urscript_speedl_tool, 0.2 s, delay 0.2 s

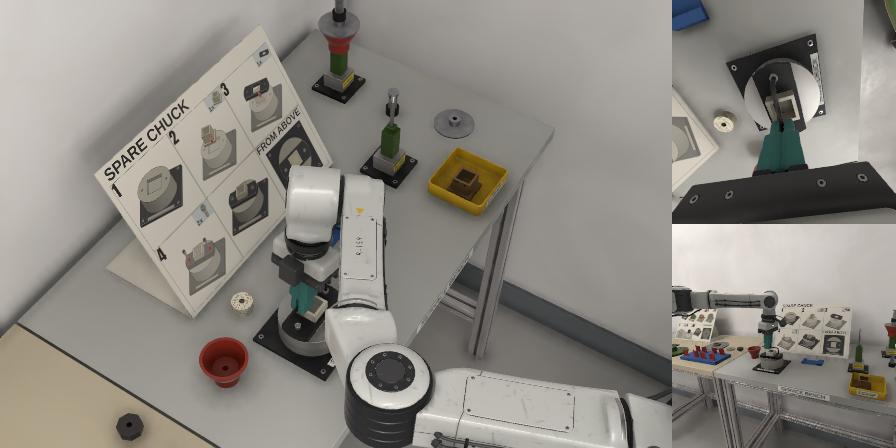R -48 1221 855, -8 99 -12, 79 -1 -62, 4. Base. Camera 1320, 0 77 64, 100 0 0

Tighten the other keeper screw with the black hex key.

speedl(in_tool([0.011, -0.062, -0.002, 0.17, -0.02, 1.09]), a=5)
rq_move(255)
set_base([0.000, 0.000, 0.00])
